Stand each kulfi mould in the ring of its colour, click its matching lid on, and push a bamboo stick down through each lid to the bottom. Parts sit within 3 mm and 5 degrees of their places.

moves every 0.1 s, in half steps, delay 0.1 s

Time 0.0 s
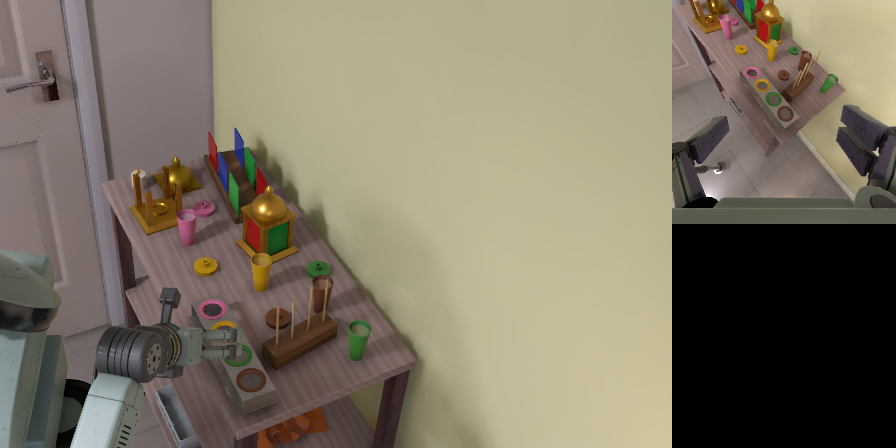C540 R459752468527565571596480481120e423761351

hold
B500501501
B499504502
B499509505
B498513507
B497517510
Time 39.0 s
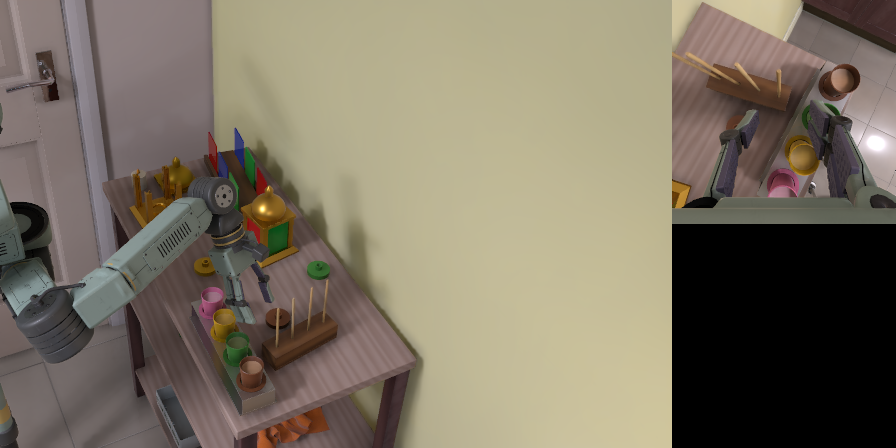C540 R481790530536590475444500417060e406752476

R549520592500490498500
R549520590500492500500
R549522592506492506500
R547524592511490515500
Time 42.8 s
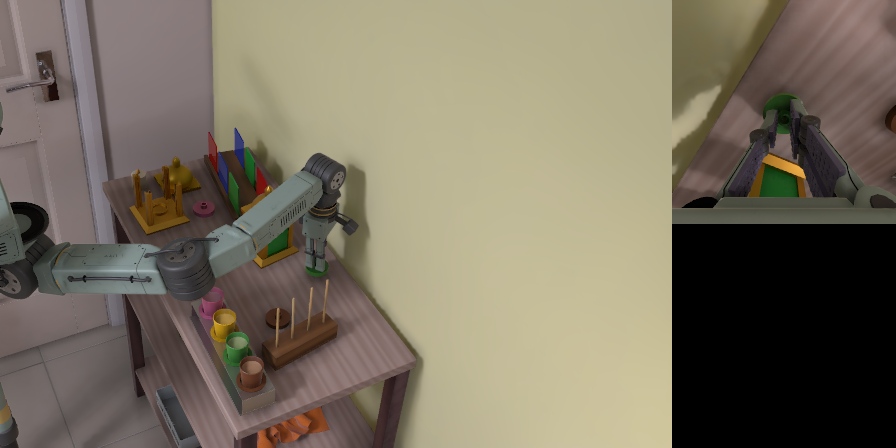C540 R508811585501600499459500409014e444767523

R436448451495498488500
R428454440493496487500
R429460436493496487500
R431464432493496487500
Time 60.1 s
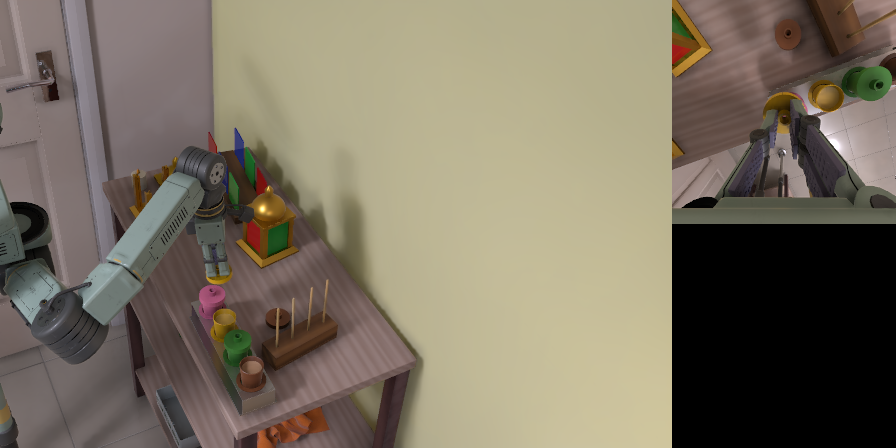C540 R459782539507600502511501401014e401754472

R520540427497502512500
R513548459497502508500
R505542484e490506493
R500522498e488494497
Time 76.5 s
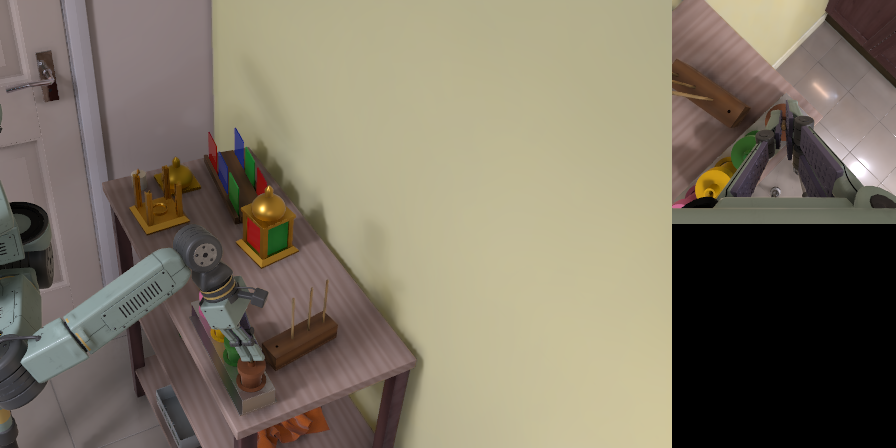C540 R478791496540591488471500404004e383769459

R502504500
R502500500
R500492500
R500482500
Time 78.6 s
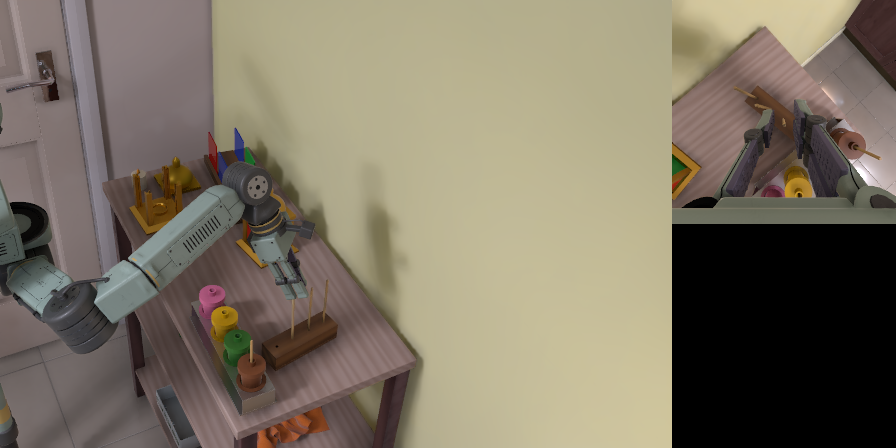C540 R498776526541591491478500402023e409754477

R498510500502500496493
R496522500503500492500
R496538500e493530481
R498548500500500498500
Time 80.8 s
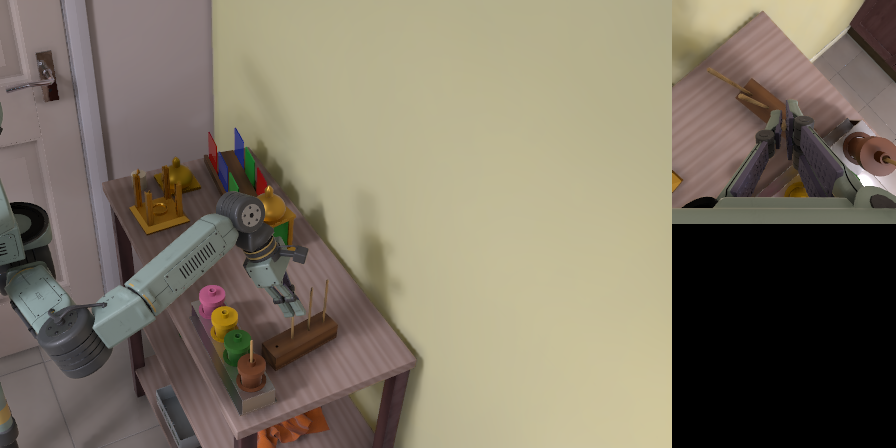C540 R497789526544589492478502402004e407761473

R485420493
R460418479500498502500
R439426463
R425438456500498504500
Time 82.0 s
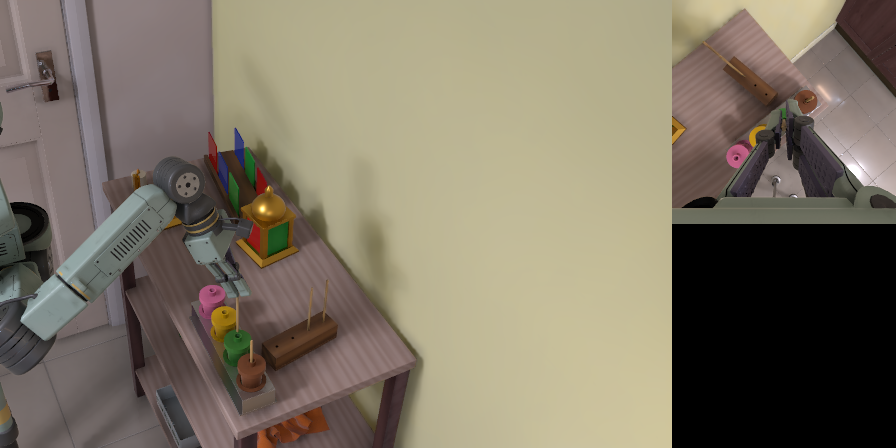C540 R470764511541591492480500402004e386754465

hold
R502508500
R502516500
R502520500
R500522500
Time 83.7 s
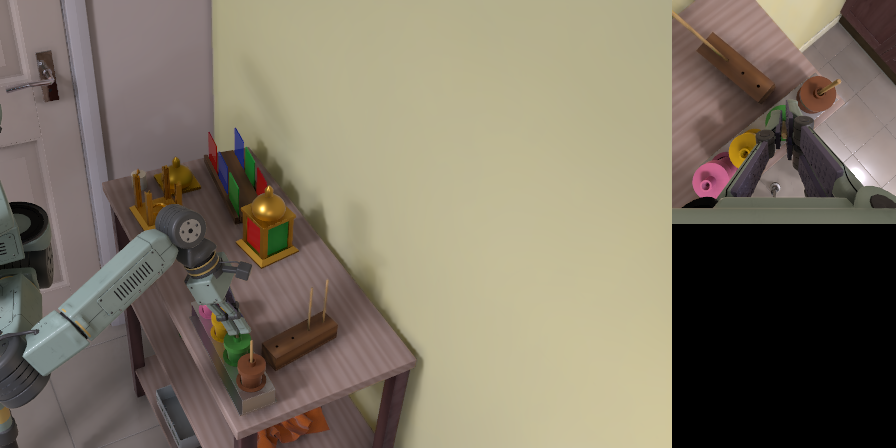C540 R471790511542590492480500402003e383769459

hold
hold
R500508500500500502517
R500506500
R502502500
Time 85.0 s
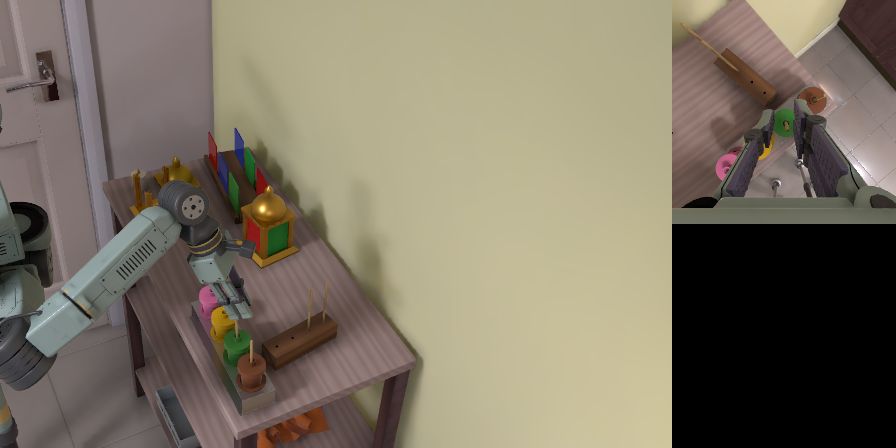C540 R475774514541591492480500402023e391757466

R582484553500496500500
R586494555
R586500557500496498500
R578510552
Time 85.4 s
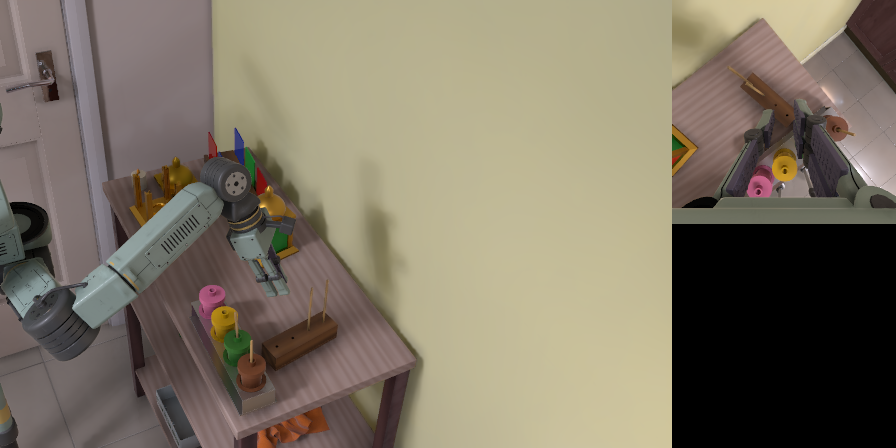C540 R493771525540591493482500402023e408752477

R571518546
R548524530498498498500
R525526514
R508516503
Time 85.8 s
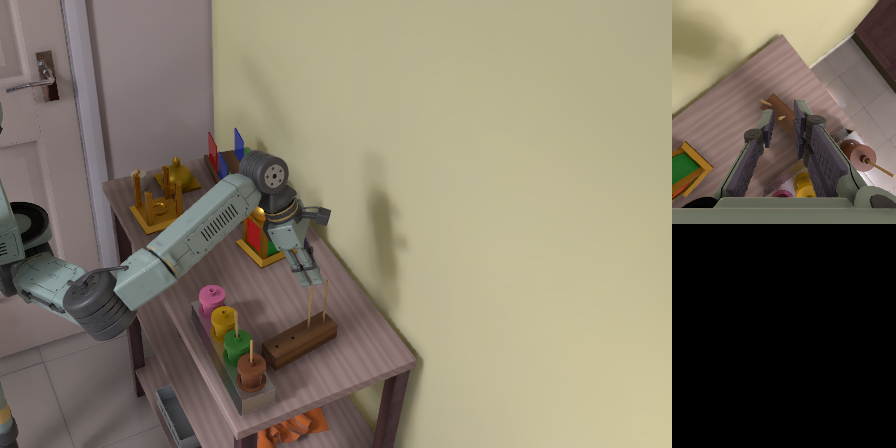C540 R506774534541591493485499401023e416753484

R502506500
hold
hold
R498512500496500502493
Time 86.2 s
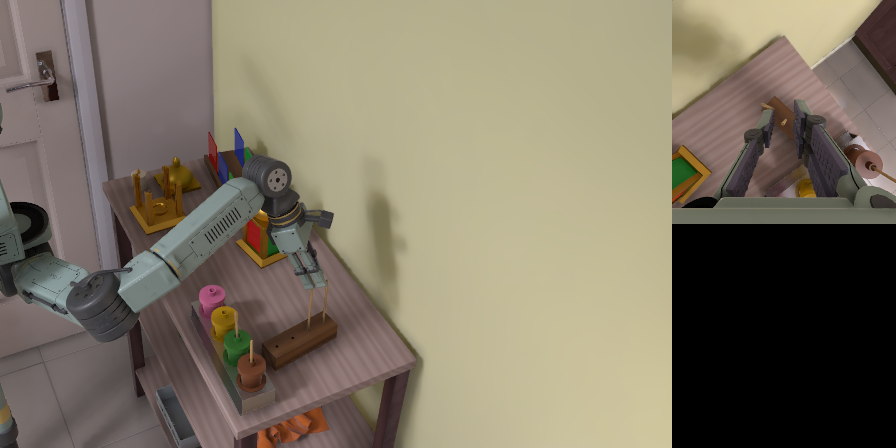C540 R506776534541591493485500401023e416753484

R496524500490500501500
R498538502492500501500
R500550502
R500552500e503530486
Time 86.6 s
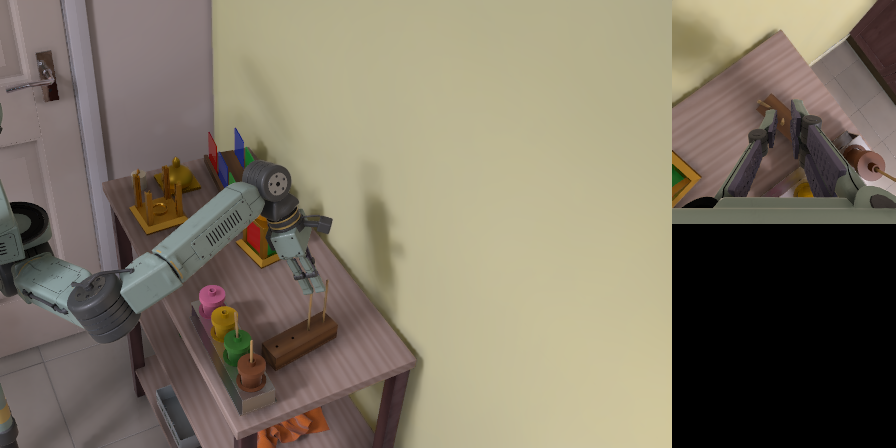C540 R506783534540591489485495401016e417755483

R498548500
R500538500
R500526500
R500514500
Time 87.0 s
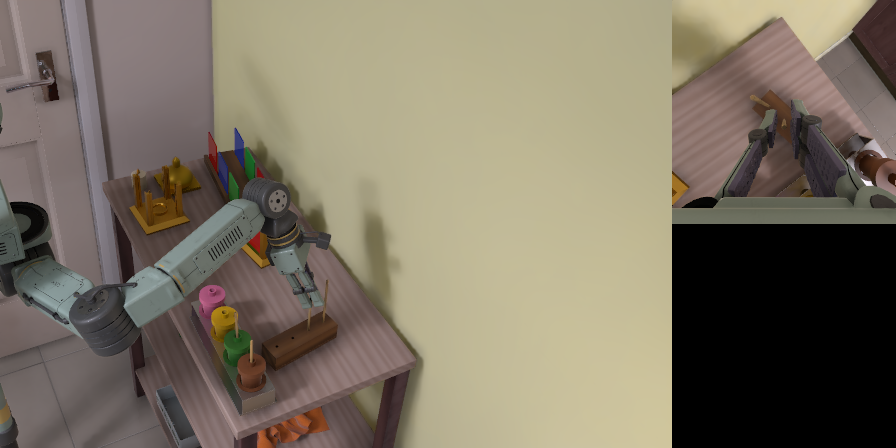C540 R506792534540591489485495401016e417760481

hold
hold
hold
R500498500500500500484
hold
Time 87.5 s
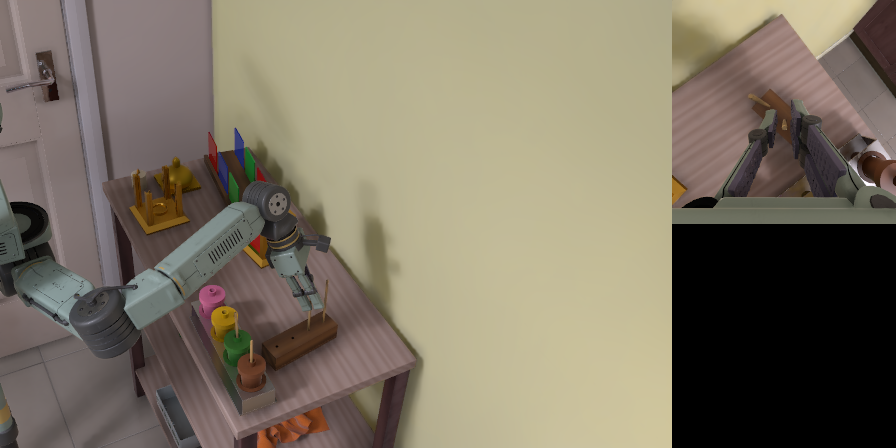C540 R506792534540591489485495401015e417760481

hold
hold
hold
hold
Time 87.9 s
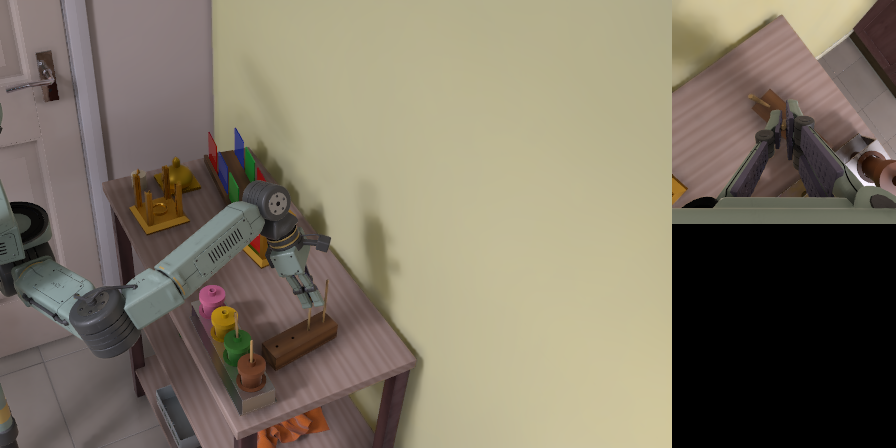C540 R506792534540591489485495401004e417760481

R500492500
R500478500
R500456502
R500432504
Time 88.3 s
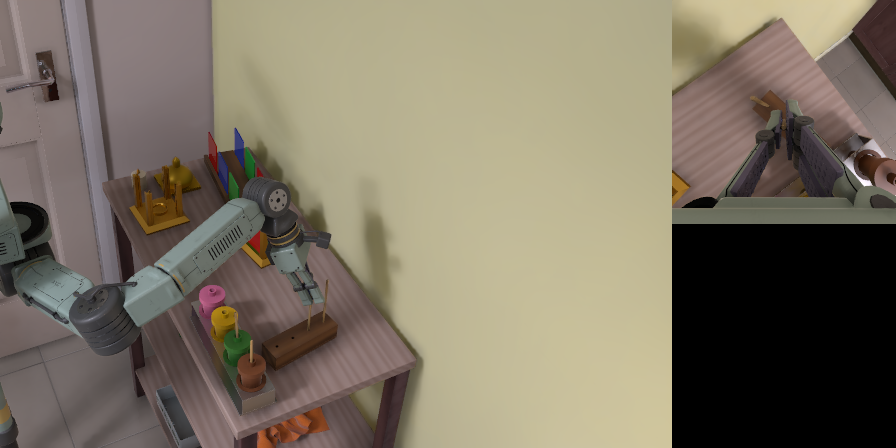C540 R506787534540591489484495401004e417758482

R482420501
R450422494
R425436486502502500500e460488473
R409450481504502500500e453500462
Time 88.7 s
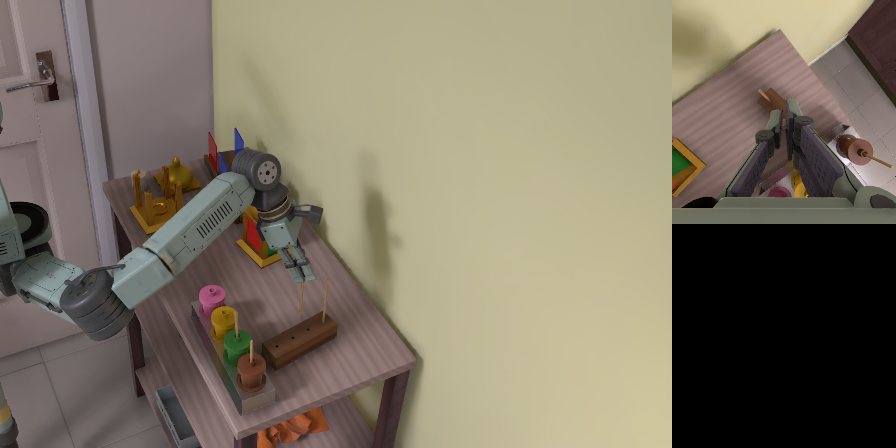C540 R496771533541591490484496401004e412751481

R403460480504502500500e445500460
R399466480504502500500
R399472478
R403482478504500502500
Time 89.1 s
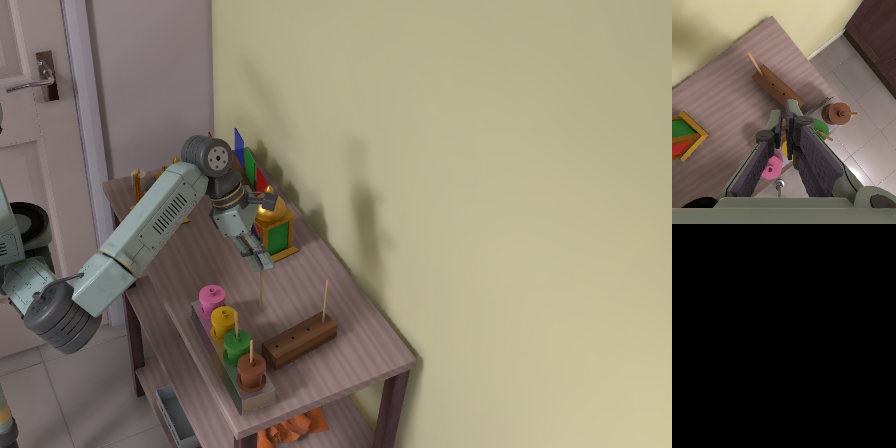C540 R475763529542590492483499401004e399751472

R423496484
R453514490e464508479
R476518496e473500488
hold
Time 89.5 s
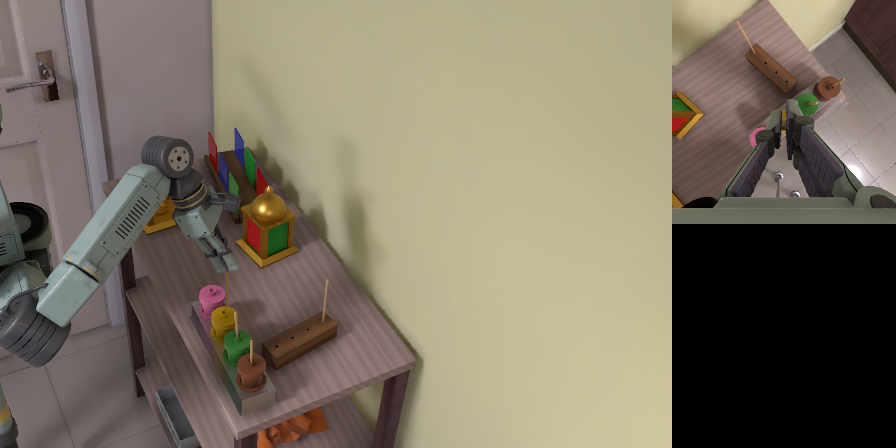C540 R463764526541591493483500401004e390752468

R498502498
R500502498
hold
hold
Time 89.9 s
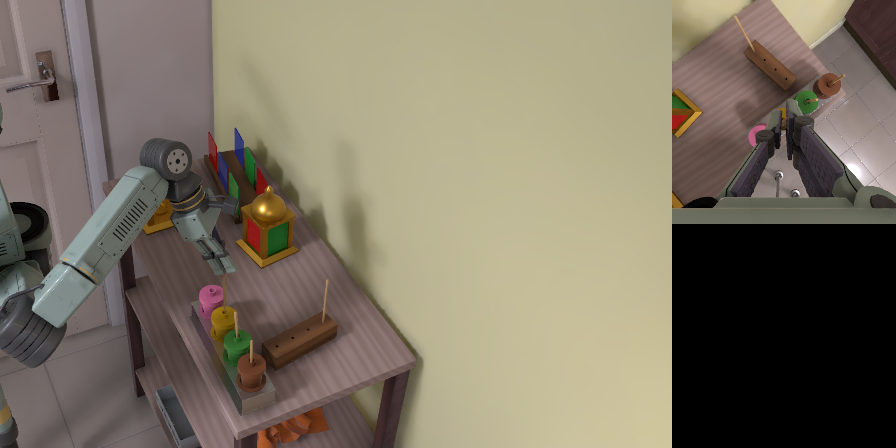C540 R463764526541591493483500401004e390752467

R500508502502502506500
R500516502503500510500
R502518502
R500520500502500502500
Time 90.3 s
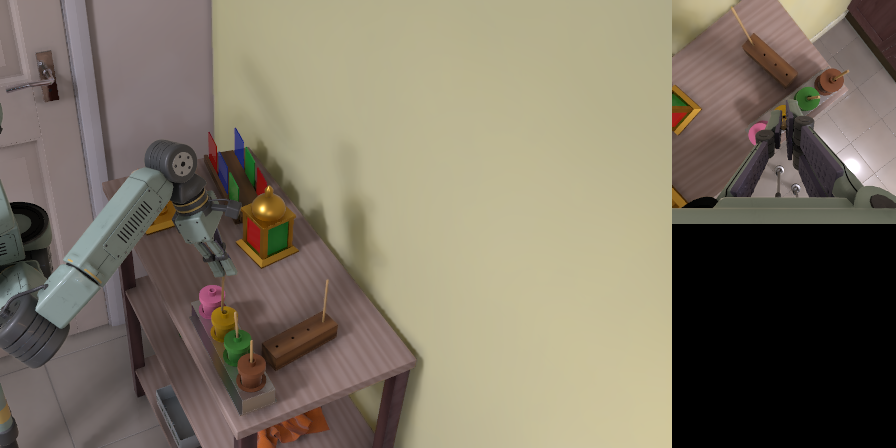C540 R463767526537593494483500401004e391753468

R500524500
R500538500
R502554500
R502562500
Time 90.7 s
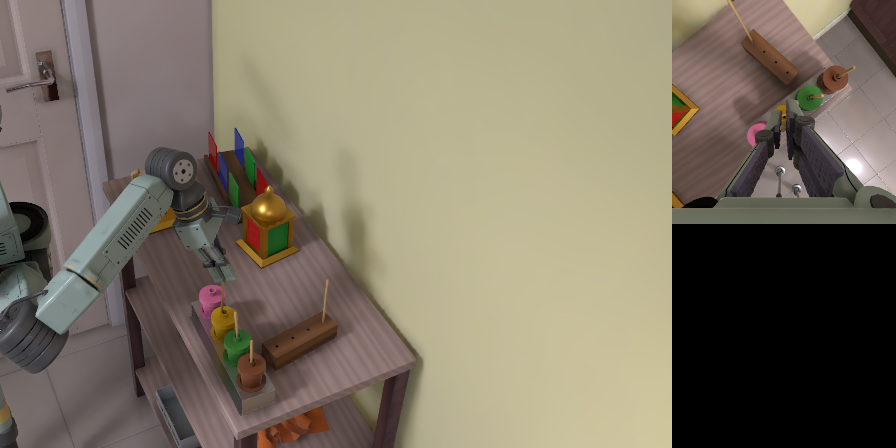C540 R463772526537593494483501401005e390756466

R502570500
R500572500
R500564500
R500552500
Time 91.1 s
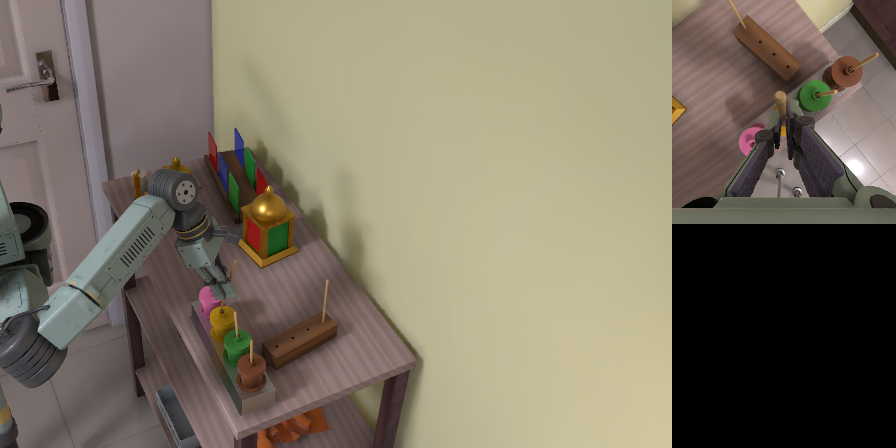C540 R463784526537593494483501401005e390762463

R500542500
R500532500
R498514500
hold
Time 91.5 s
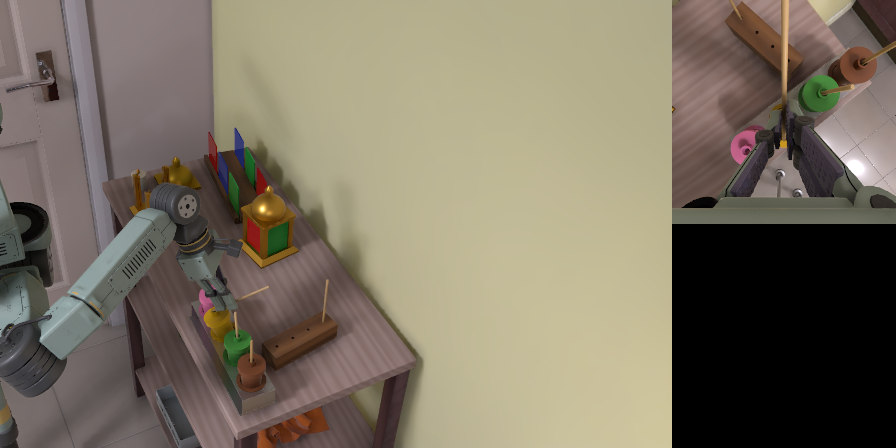C540 R463789526537593494483501402004e389765462

hold
R498506500500500502517
R498504500
R500498500
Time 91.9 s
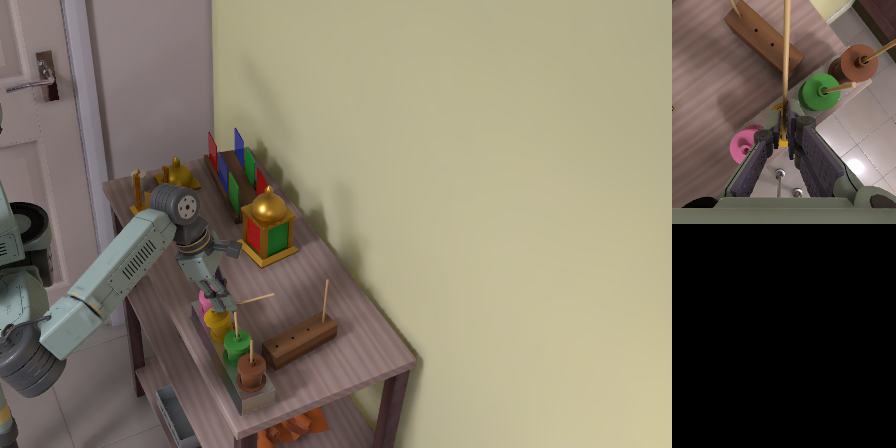C540 R463790526536593494483501402014e389765462

R500492500
R500480500
R500466500
R500440500
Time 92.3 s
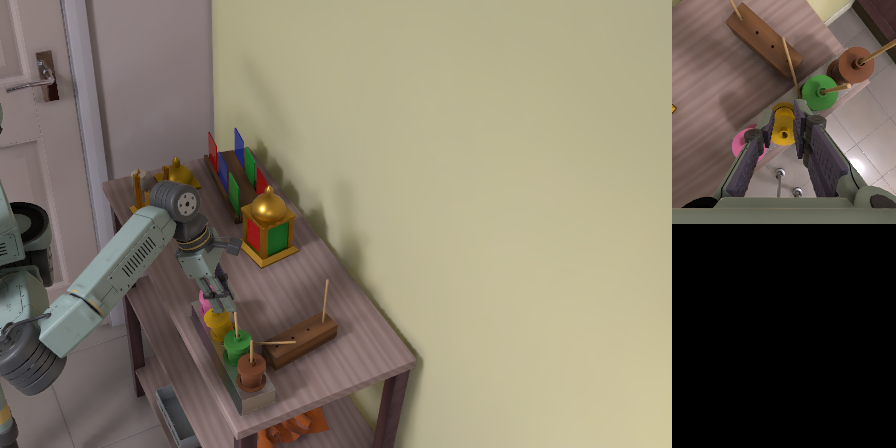C540 R463786526536593494483501402023e389762463

R508424503
R535432511500498498500
R569454519500496498500
R588476523498494498500
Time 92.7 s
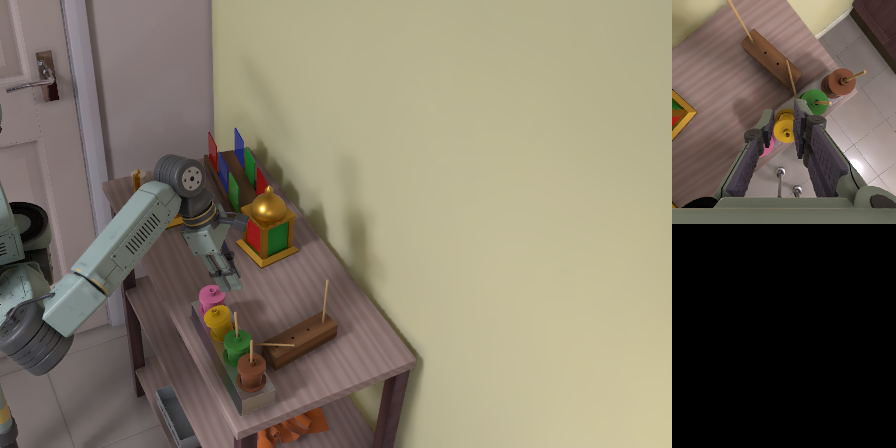C540 R470772528537593495484501401023e395754469

R596488526498492496500
R600494528498490496500
R598498526498490496500
R600502526500490494500
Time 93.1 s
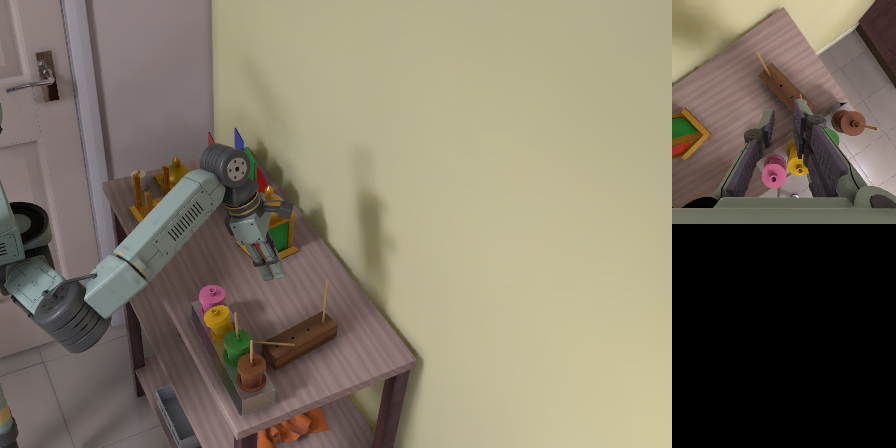C540 R491770534538592497491500400023e409752479

R598508526500492494500
R590514525498492494500
R581520522498494496500
R555526514
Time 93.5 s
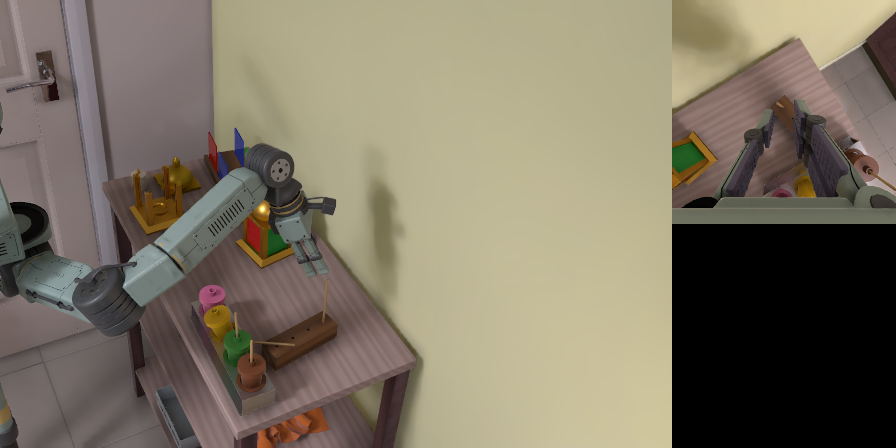C540 R511772539540591499497500400023e421753489

R530526506
R512516503
hold
R500502500500498498500
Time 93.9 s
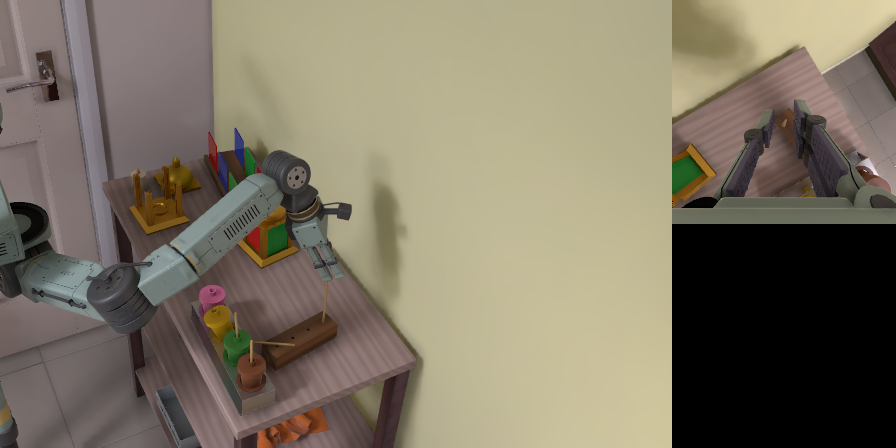C540 R515776540541591499497500400023e423755490

hold
R500500500500500500500
R498502500500500500493
R496510500494500502500
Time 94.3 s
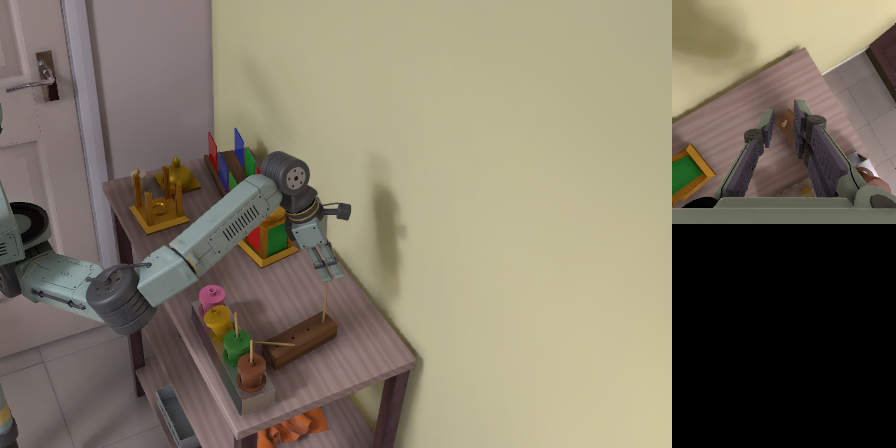C540 R514776540542591499497500400022e423755490

R494520498490500501500
R496536500e504516494
R498548500
R500552500
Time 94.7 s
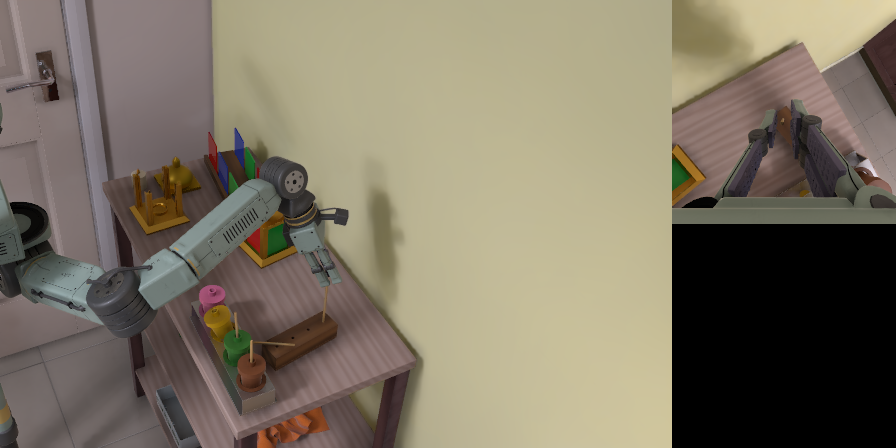C540 R514783540541591495498496400016e423758488

R500550500
R500540500
R500526500
R500512500
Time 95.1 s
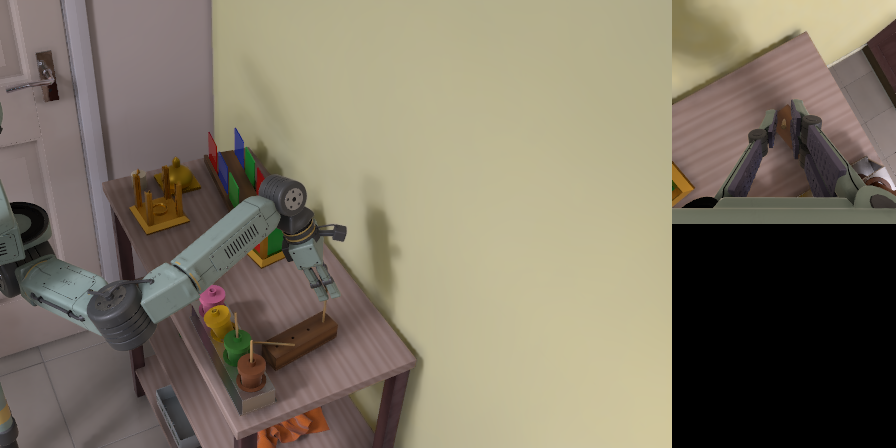C540 R514792540541591495498496400016e423762486

hold
hold
R498500500500500500484
hold
hold
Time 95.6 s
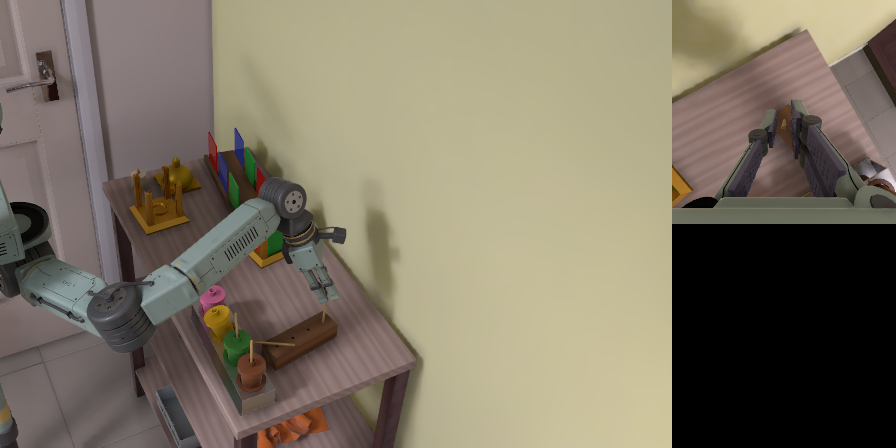C540 R513792540541591495497496400011e423762486

hold
hold
hold
R500498500
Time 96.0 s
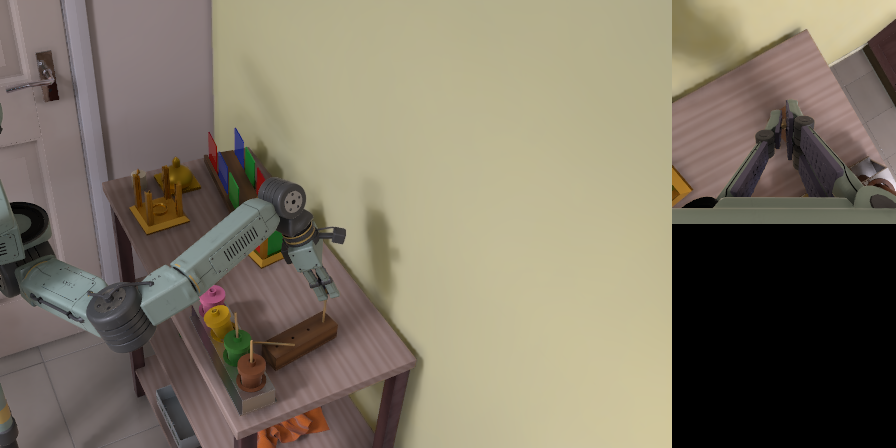C540 R513792540541591495497496400004e423762486

R502486500
R502468502
R500442502
R494422504
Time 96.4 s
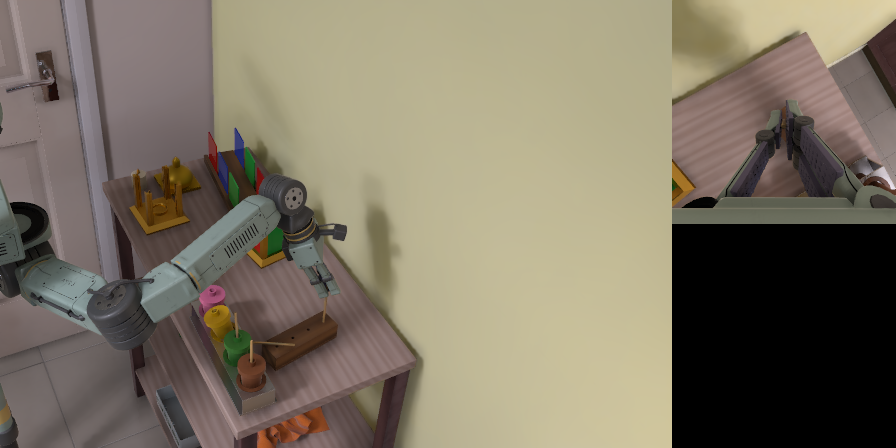C540 R514787540541591495497496400004e423758488

R464424503
R427436504
R406450501
R396460500502502502500
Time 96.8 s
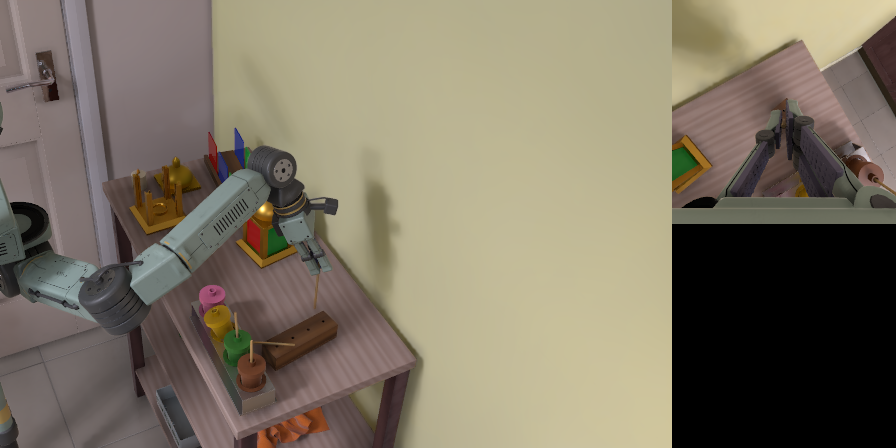C540 R503772541542591495497496400004e416751485

R394468502504502502500e459502463
R392472502504500502500e463510463
R392476500504500502500e456502467
R392478500e452494470
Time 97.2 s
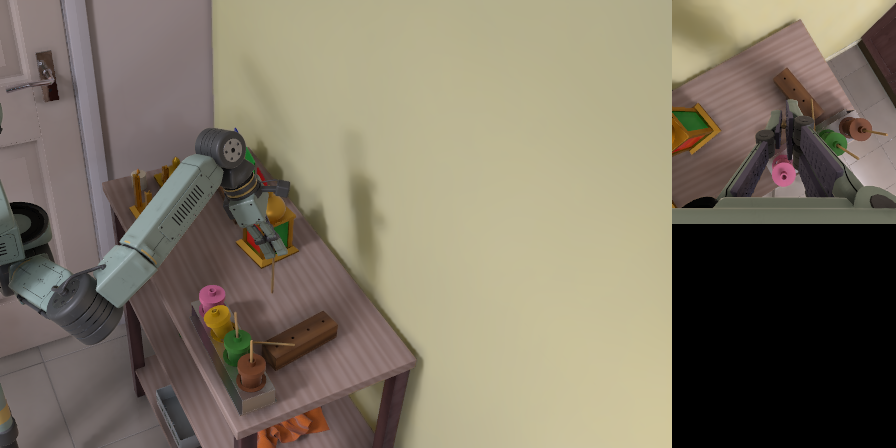C540 R480764541542591497497498400004e406751477

R394484500502500502500e454498472
R404494501502500502500
R432508501
R460518501
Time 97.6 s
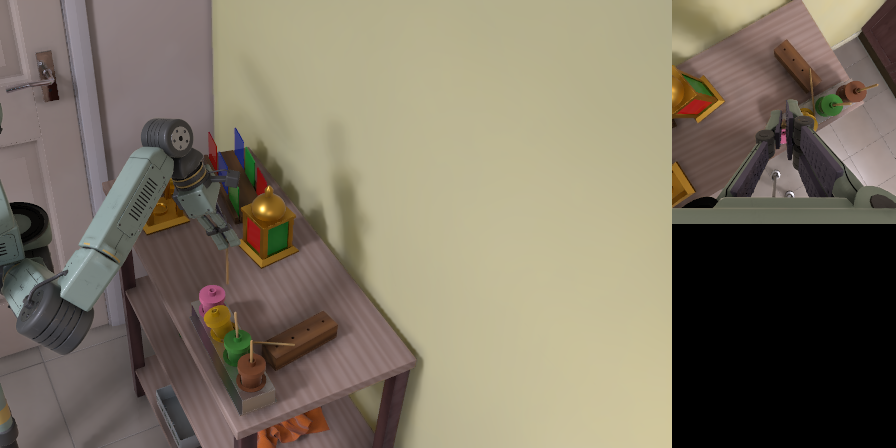C540 R458762541543590498497499400004e397751472

R482516501
hold
hold
hold
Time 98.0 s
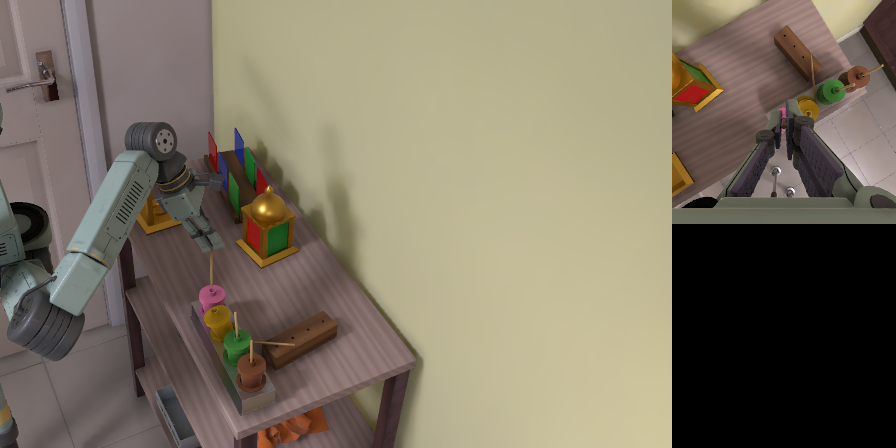C540 R455764541541591498497499400004e396752471

R500508500502500500500
R498516500502500498500
R498520498502500498500e489508491
R500520500e483498493
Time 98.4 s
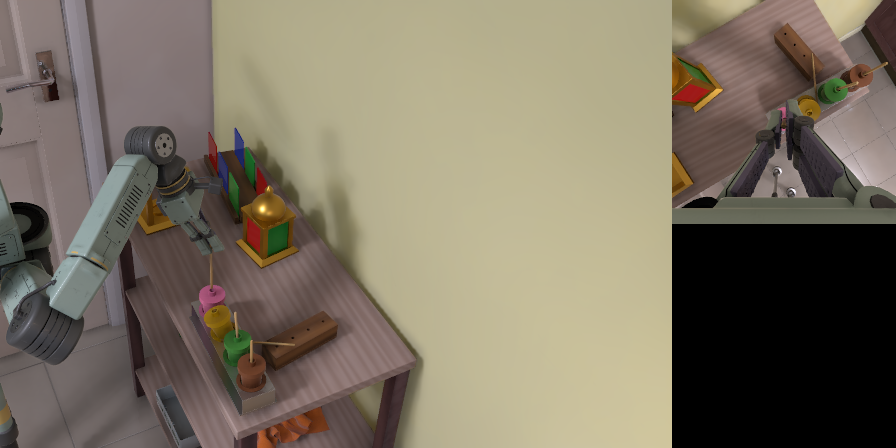C540 R455767541542591499497501400004e395754469

R500526500e477492492
R500532500e481500490
R500546500
R500560500
